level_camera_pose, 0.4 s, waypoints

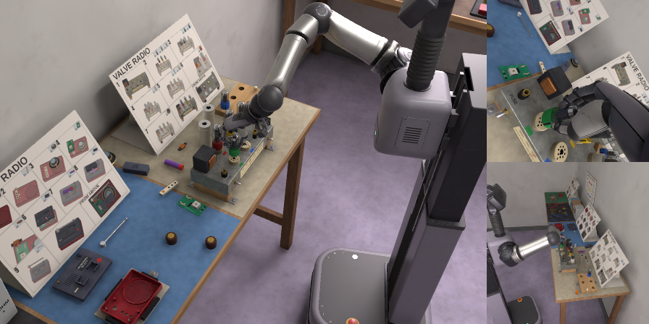R -11 1128 1201, 0 100 0, -97 0 23, 20, tips 13 22 104, 20 54 105, 6 55 105, -9 36 47. Base. Camera 1289, 1 71 71, 100 -1 0
R497782550500600500403500523020t500500500i500500500m500500500r500500500 B500500500

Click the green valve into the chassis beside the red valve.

R497784551500600500403500523005t502523492i498489496m499489495
